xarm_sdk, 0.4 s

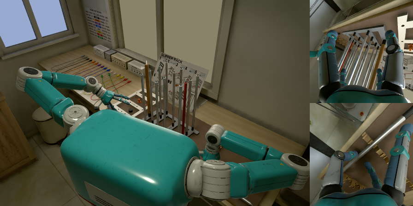R 294 -211 69, -8 3 -100, 95 -29 -8, 28, tips 0 -21 123, 94 0 110, 0 21 123, -96 0 108. L 377 321 191, 23 -72 -66, 9 69 -72, 126, tips 0 73 123, 73 0 123, 0 -73 123, -73 0 123. Base. Camera -363 -321 946, 69 40 -61, 48 -88 -3
right.set_servo_cartesian([294.3, -210.6, 69.3, -175.4, -0.2, 73.1])
right.set_gripper_position(188)
right.move_thumb(0.0, -20.7, 122.9)
right.move_index(94.3, 0.0, 110.3)
right.move_middle(0.0, 20.6, 122.9)
right.move_ring(-96.3, 0.0, 108.3)
left.set_servo_cartesian([377.0, 321.2, 191.4, -132.4, 12.8, -173.7])
left.set_gripper_position(850)
left.move_thumb(0.0, 72.7, 123.5)
left.move_index(73.0, 0.0, 123.0)
left.move_middle(0.0, -72.8, 123.3)
left.move_ring(-73.0, 0.0, 123.1)
base.move(0.0, 0.0, 0.0)

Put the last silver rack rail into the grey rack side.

right.set_servo_cartesian([295.0, -210.6, 65.1, -175.4, -0.2, 73.2])
right.set_gripper_position(189)
right.move_thumb(0.0, -21.1, 122.9)
right.move_index(96.9, 0.0, 107.0)
right.move_middle(0.0, 20.3, 122.9)
right.move_ring(-95.4, 0.0, 109.2)
left.set_servo_cartesian([376.9, 321.3, 191.4, -132.4, 12.8, -173.7])
left.move_thumb(0.0, 72.6, 123.5)
left.move_index(72.4, 0.0, 122.8)
left.move_middle(0.0, -73.2, 123.1)
left.move_ring(-72.3, 0.0, 122.8)
